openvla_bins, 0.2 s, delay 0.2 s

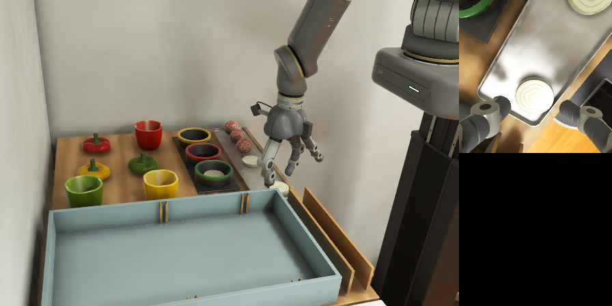R 124 48 1125, -7 89 45, 68 -29 68, 55, tips 0 -40 176, 30 125 157, 0 38 178, -30 125 157. Camera 596, 7 -89 -45

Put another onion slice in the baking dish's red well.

128 128 128 128 128 128 92 128 128 128 128 128 128 128 128 128 128 128 128
